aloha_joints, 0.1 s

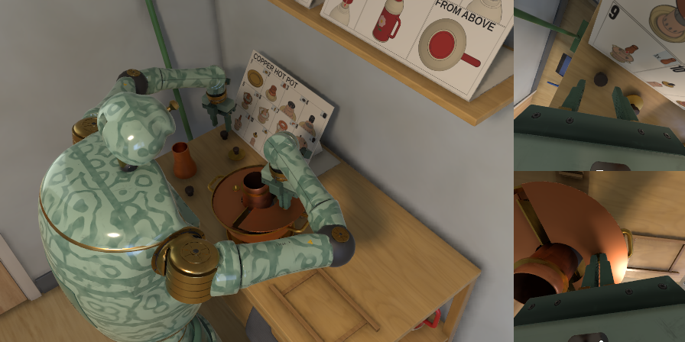R joints 82 21 -77 105 121 -125 -75, 436 -49 190, 1 0 -100, 34 -94 0, 5. L joints 83 53 -96 60 115 -83 51, 547 469 65, 0 0 -100, 34 -94 0, 50. Torso joints 310. Base. Camera -120 -834 1309, 36 60 -72, 81 -58 -7
[1.450, 0.927, -1.674, 1.043, 2.008, -1.441, 0.884, 0.46, 1.434, 0.362, -1.346, 1.830, 2.104, -2.182, -1.305, 0.04, 0.310, 0.000, 0.000, 0.000]

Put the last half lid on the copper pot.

[1.451, 0.928, -1.675, 1.046, 2.008, -1.441, 0.886, 0.46, 1.418, 0.335, -1.356, 1.824, 2.075, -2.170, -1.293, 0.00, 0.310, 0.000, 0.000, 0.000]
